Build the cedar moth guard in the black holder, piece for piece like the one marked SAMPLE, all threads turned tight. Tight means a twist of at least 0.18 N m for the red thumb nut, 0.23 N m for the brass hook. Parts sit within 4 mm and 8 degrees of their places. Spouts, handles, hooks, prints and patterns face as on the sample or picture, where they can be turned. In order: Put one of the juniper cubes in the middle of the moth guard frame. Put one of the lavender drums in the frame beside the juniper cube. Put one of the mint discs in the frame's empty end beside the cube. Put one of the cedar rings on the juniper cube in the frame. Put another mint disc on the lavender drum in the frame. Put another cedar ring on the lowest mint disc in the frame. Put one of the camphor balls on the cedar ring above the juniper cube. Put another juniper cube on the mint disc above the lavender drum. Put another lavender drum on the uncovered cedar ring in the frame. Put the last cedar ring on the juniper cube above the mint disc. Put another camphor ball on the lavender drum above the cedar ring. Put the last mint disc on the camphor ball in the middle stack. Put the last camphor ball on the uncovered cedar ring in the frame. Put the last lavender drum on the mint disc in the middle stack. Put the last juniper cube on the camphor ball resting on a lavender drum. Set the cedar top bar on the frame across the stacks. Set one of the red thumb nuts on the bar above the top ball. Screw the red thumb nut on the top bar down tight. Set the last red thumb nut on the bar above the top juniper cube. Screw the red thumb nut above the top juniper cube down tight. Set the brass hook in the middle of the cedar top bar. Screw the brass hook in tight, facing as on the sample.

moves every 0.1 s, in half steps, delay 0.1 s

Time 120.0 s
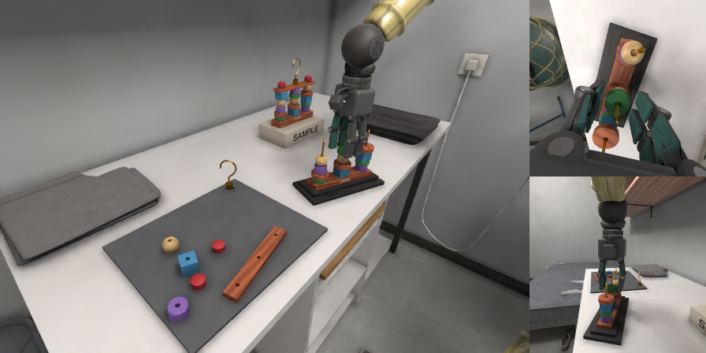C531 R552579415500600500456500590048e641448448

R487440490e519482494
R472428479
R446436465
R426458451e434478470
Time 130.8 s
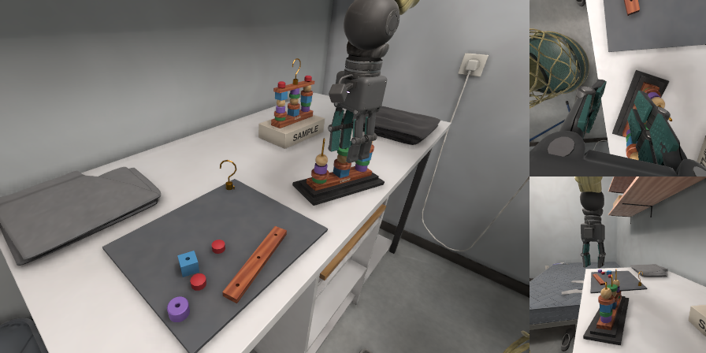C531 R542569380500600501454499589046e619435432

R431522414e395508448
R427524415498496501500e398514446
R425524416e402518445
R422524419498498501500e408524445
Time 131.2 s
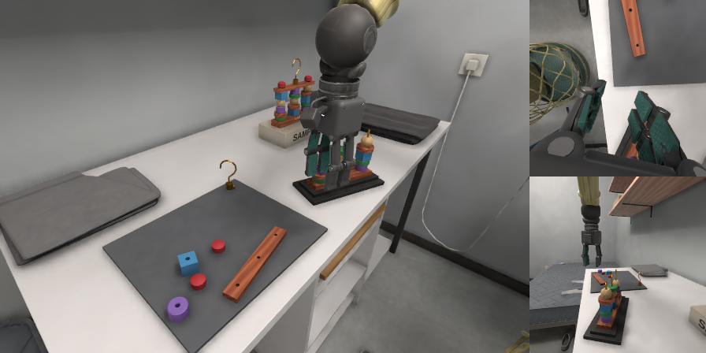C531 R526573362500600501452499588046e596438419

R421522423498498501500e413526445
R418522426498496501500e416532446
R415522428e420536444
R413524433498498501500e423540445
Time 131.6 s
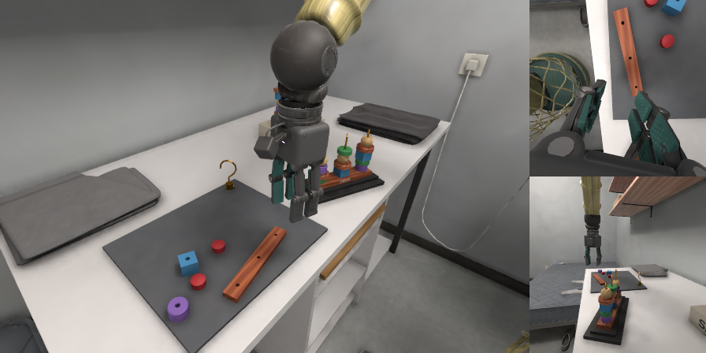C531 R511577347501600501450500587046e582442410

R410522435498496501500e427544446
R408522436e430546447
R408524436500498503500e433550444
R410524438500498503500e436552441
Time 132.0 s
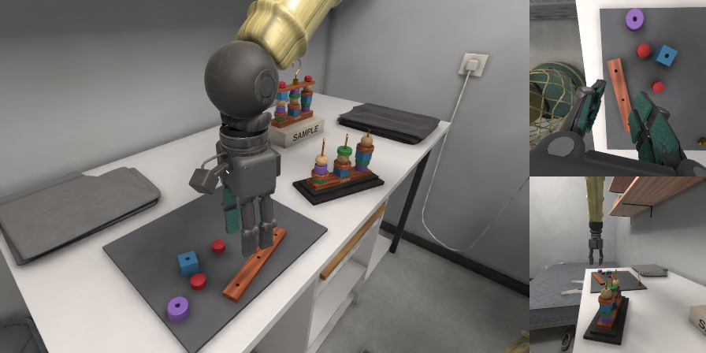C531 R490583331501600500448500586046e563454395

R410526438e441554440
R415532444500498503500e443558440
R426540451e449560447
R450540467
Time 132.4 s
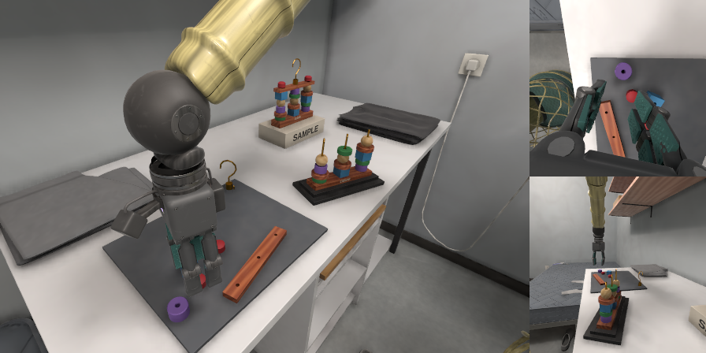C531 R472589319501600500447500585046e550467383

R473534484
R490520495
hold
R500502503500500500500
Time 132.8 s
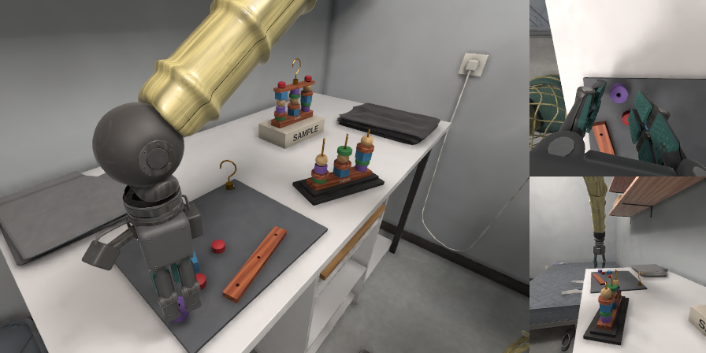C531 R469594317500600500447500585046e548471380

hold
hold
hold
hold
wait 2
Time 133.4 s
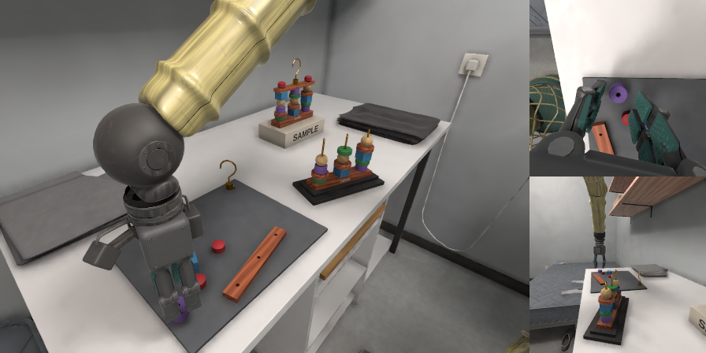C531 R468594317500600500447500585046e547471380

hold
R500512500
R499528498
R499536498
R499532498
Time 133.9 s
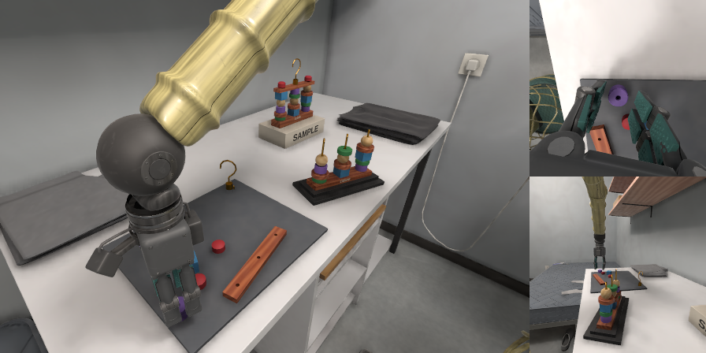C531 R468599317500600500447500585046e546474379

R502518499
hold
hold
R500500500500500500472
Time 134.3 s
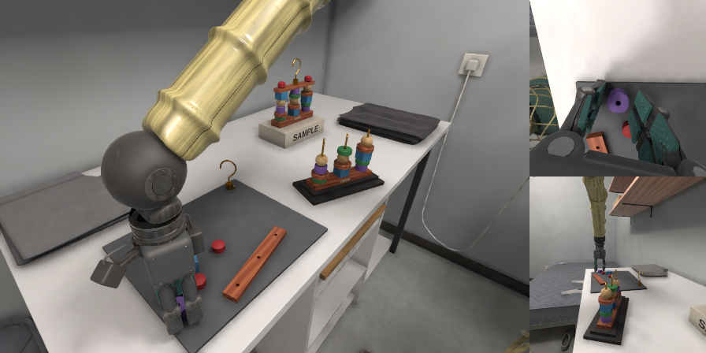C531 R468601317500600500447500585046e546475378

hold
hold
hold
hold
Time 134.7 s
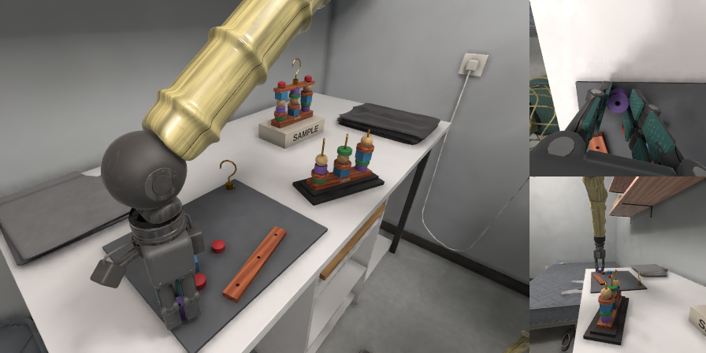C531 R468601317500600500447500585029e545475378

hold
R500484500e505494506
R503466503e510484512
R516446518e524462524
R531438536e535446538
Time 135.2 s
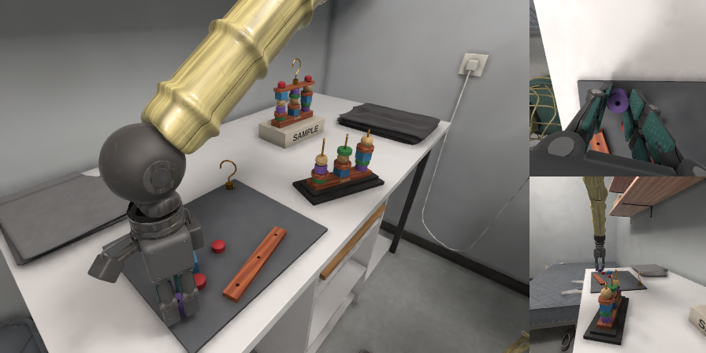C531 R469597317500600500447500585029e548471381

R547442557e545444556
R560456570e555446566
R567468577e557454569
R568472579e560456567
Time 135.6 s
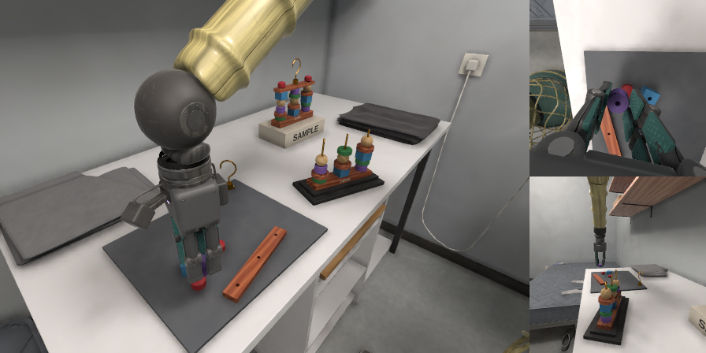C531 R480586330499600500447500585029e559459394

R568474576500502500500e562460566
R569476577502504499500e566462564
R569474580500504497500e568466563
R568474579e572468562
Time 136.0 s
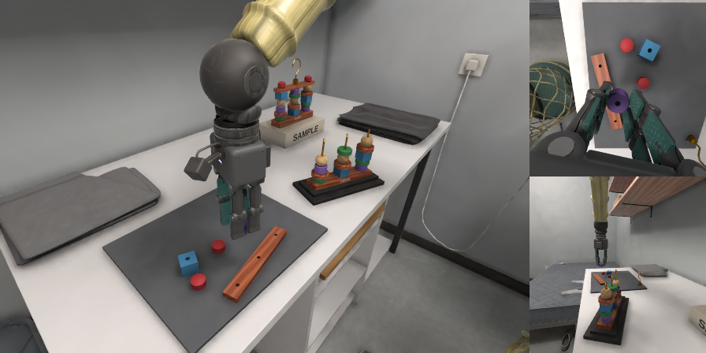C531 R494580347499600500448499586029e573451408

R568474579502504499500e575470559
R568476579502504499500
R568474579
R568474579499504498500e584478557
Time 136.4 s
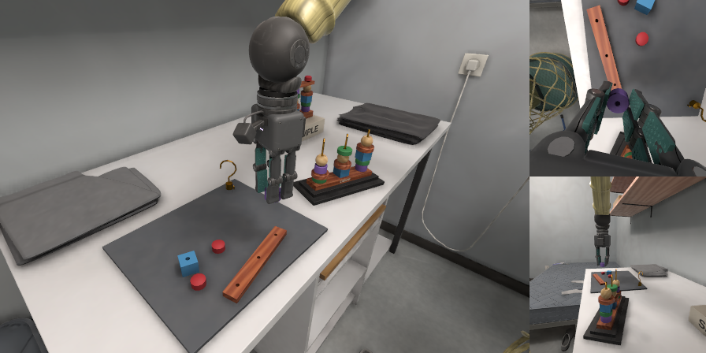C531 R509575364499600500450500587029e591444420

R567474577e585484556
R567476577502504499500e590486552
R567476577502504499500e591490548
R567474577502504499500e596492547
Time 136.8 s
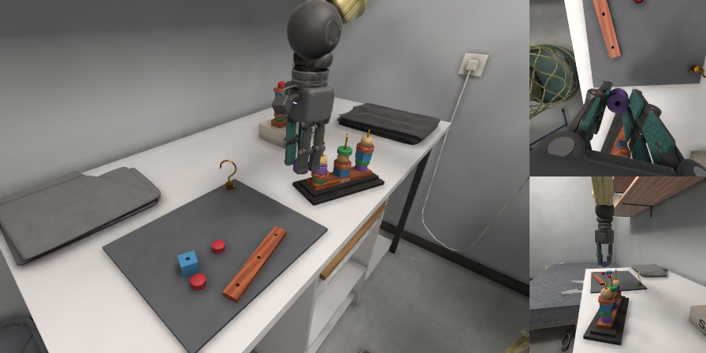C531 R523569381499600500453500588029e610441432

R568472579e599494544
R568474579502502499500e602498542
R566474580500504497500e602502539
R565476579e604506535
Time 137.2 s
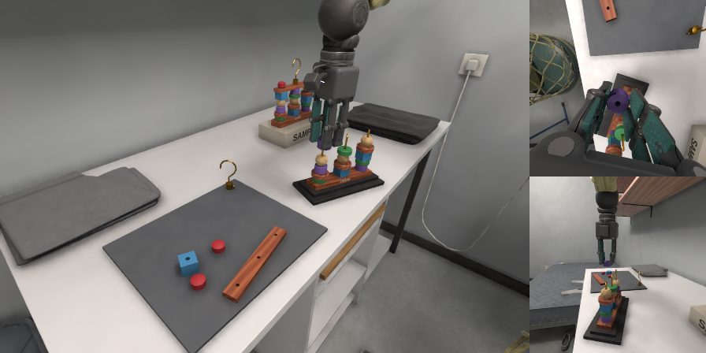C531 R536564395499600500454500589029e627441440

R562482576502502499500e598512531
R559492568e587516528
R542506548
R521516527
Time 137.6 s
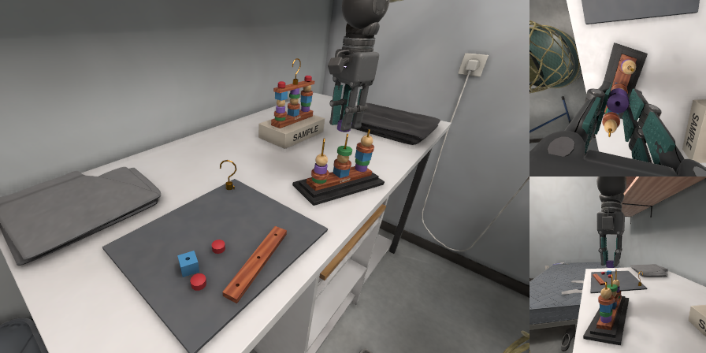C531 R550561411499600500456500590029e648444447

R505514509
R501506502
hold
hold
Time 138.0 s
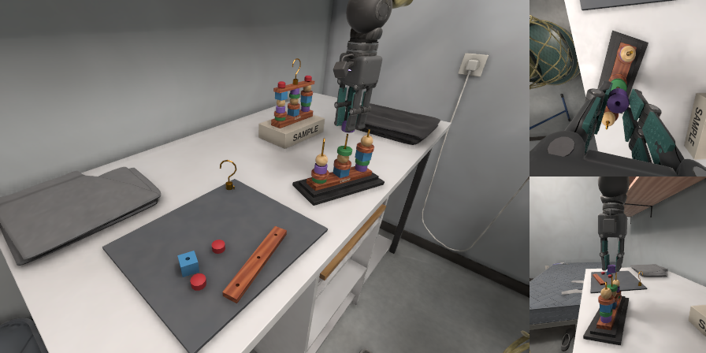C531 R553563415500600500456500590029e651445448

R499506498
R499514498
R499520498
R499522498
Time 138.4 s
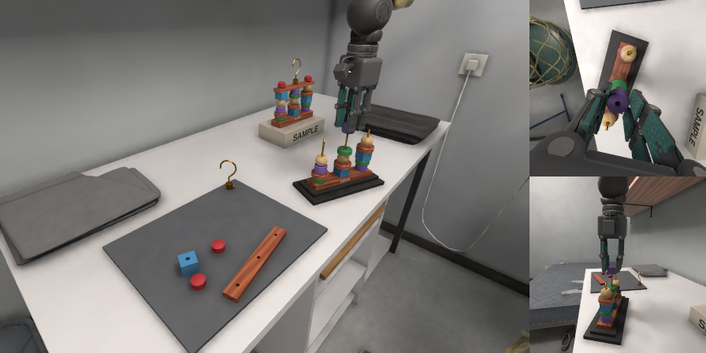C531 R553565415500600500456500590029e650445448

R500532500
R502540499e484518509
R502538499
R500528500
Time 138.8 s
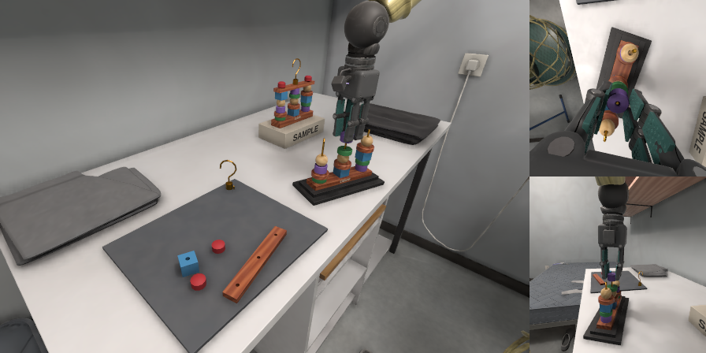C531 R553573415500600500456500590029e646448449

R499514498
hold
hold
hold
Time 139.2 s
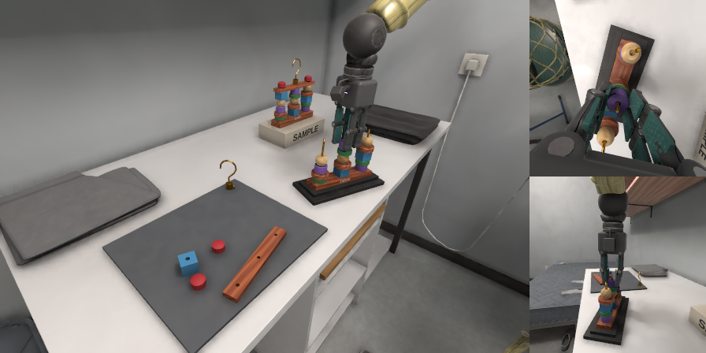C531 R553575415500600500456500590029e645449450

R500500500500500500514
hold
hold
hold
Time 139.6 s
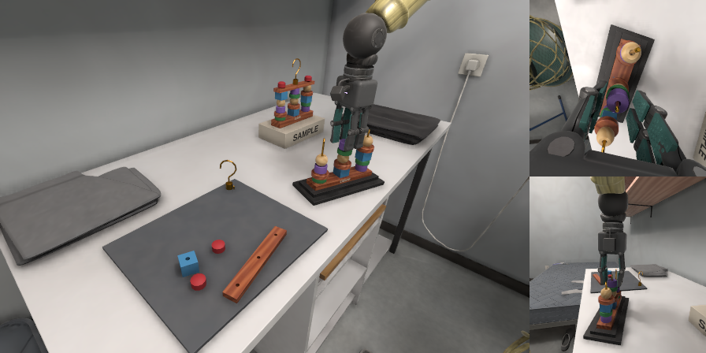C531 R553575415500600500456500590043e645449450

hold
hold
R499482498
R495466497
R473456484e491486489
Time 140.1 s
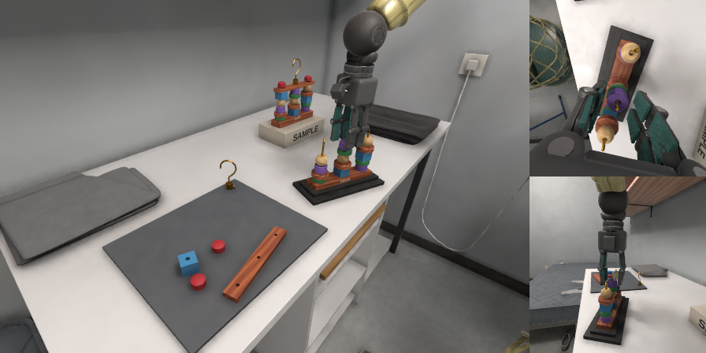C531 R552572415500600500456500590043e646447449

R445460470500498500500
R427480465500492500500
R422500462500484500500
R425512459500474500500e416514485
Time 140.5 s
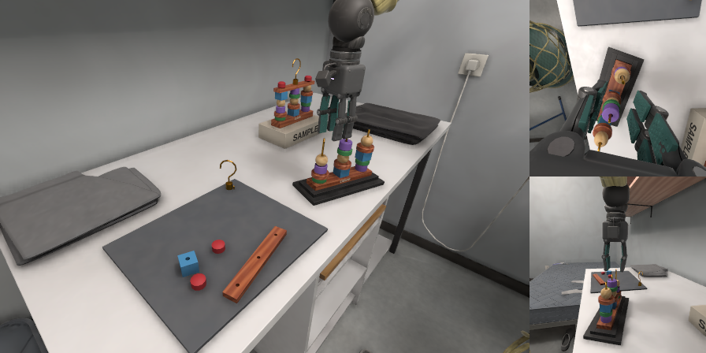C531 R539567408500600500451500587043e633445444

R426516460498466501500
R426518460498462501500
R427518458498462501500
R425516453500462503500e423528482
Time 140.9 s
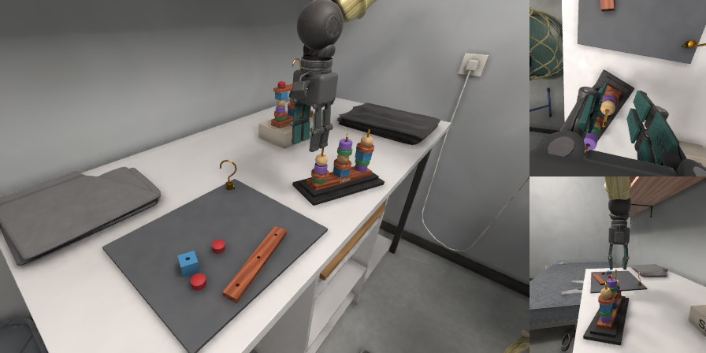C531 R525570400501600500432500573043e620448442

R427516452500462503500e426530482
R431518451498462501500e428528478
R434518448498462501500e431528475
R435518446501462502500e431530472
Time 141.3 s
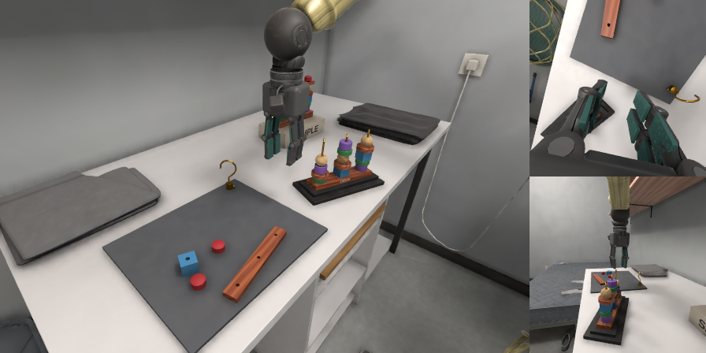C531 R508574388501600500412501548043e599455436

R436518444501462502500
R439518442498462501500
R441516440498462501500
R442516439500464503500e440534467
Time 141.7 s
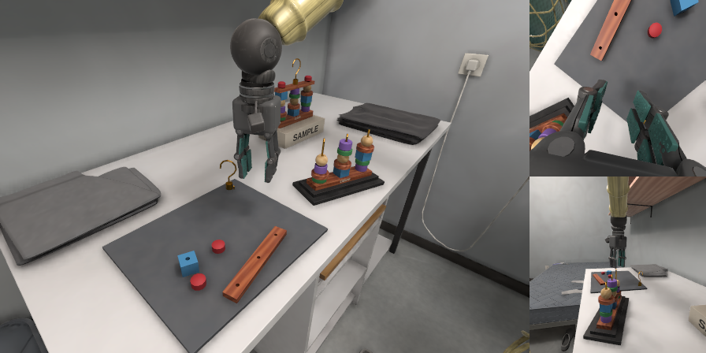C531 R494578376501600500402501521043e585461428

R445516436500464503500e443536467
R448518434498464501500e443532462
R450518432500462500500e445528458
R451518431501462502500e445534458
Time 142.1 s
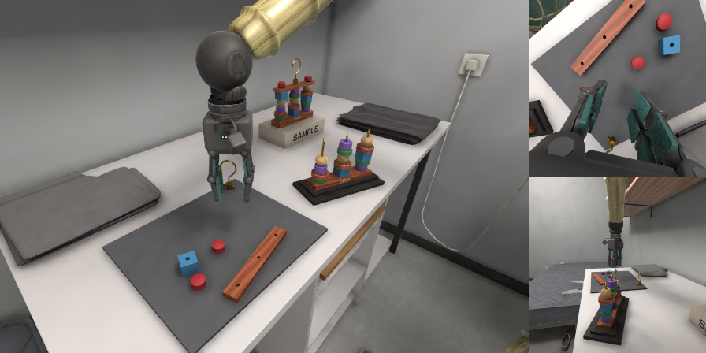C531 R483582362501600500400501494043e572469420

R451516431500462503500
R454518431498464501500
R454520431498464501500
R458528436501470502500e454542455
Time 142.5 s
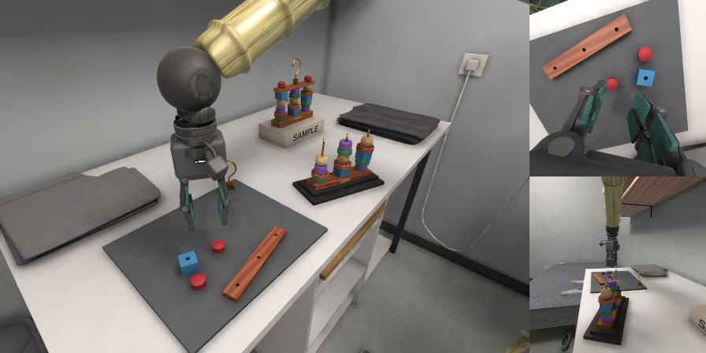C531 R474585349501600500405500470043e563474412

R466532448501478502500e462540462
R478536466
R487530482498496501500
R496518493
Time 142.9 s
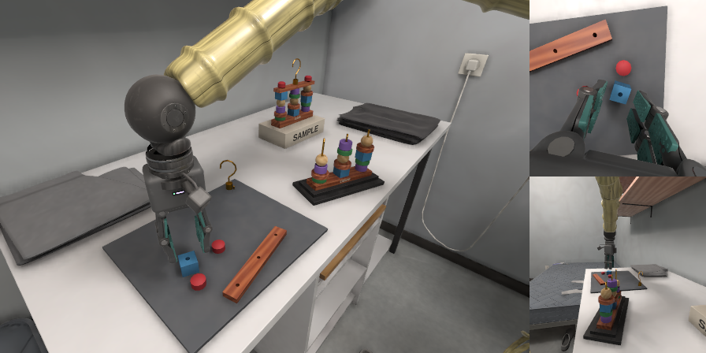C531 R467593339500600500410500457043e554483403

hold
hold
R500498500
R500502500
R500512500
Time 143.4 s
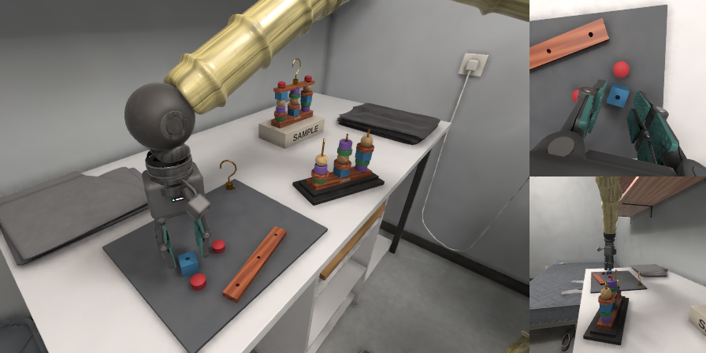C531 R467594339500600500410500457043e554484403

R500524500
R500530500
R502528499
R502516499
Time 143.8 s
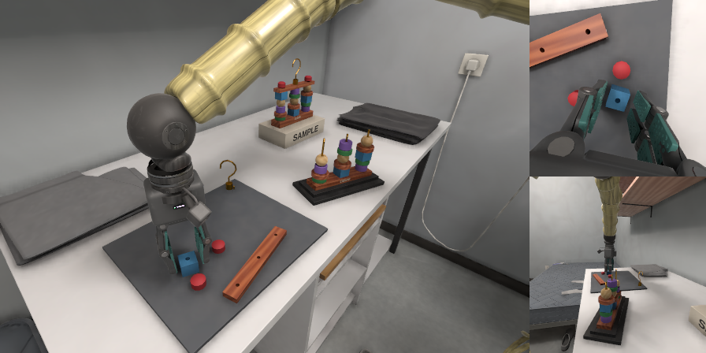C531 R467599339500600500410500457043e553486402

hold
hold
R500498500500500500473
hold
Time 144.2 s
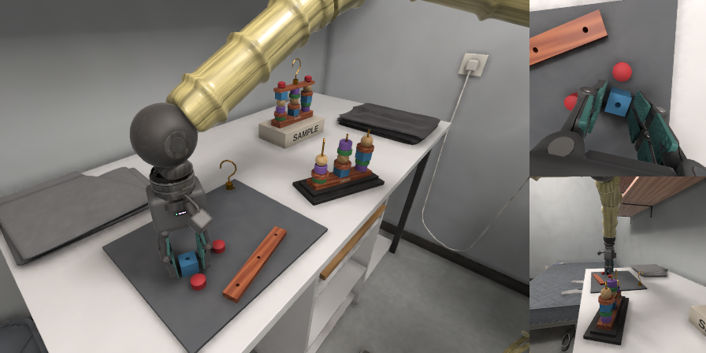C531 R467600339500600500410500457043e553487402

hold
hold
hold
hold
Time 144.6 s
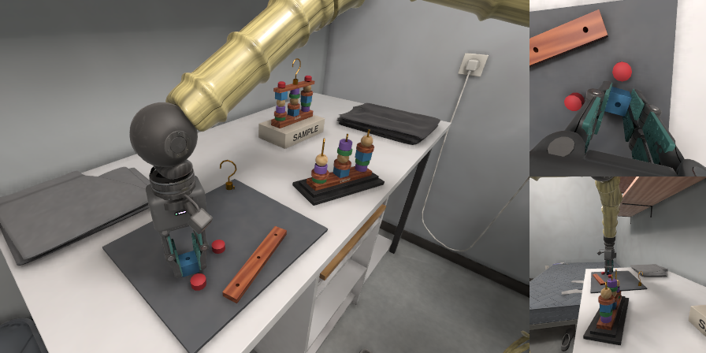C531 R467600339500600500410500457029e553487402

R500484500
R504464505e512480511
R520442520e526466527
R537434534e542452543
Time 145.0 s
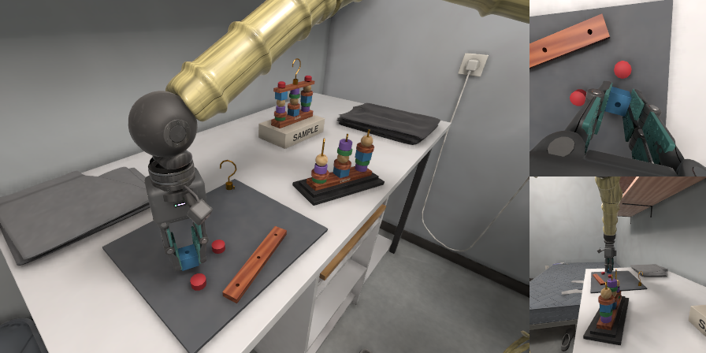C531 R469593340500600500410500457029e555482405

R546442545500506500500e547454549
R550458549500512500500
R550472549499522498500
R550476549500530497500
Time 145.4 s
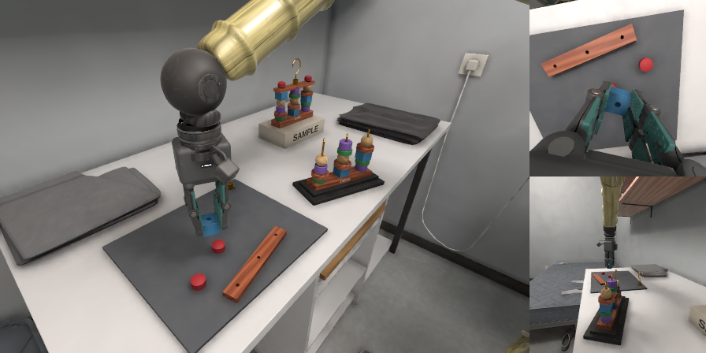C531 R479584350499600500406499465029e566472415

R549476548500536497500e547466536
R549476548502538499500e550466536
R550478549502538499500
R550476549499538498500
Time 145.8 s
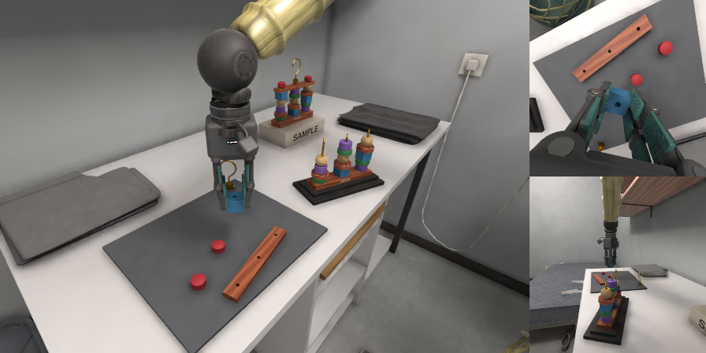C531 R490579361499600500400499492029e577464422

R549476548499538498500
R549478548502538499500e552470529
R549478548502538499500
R548476546502538499500
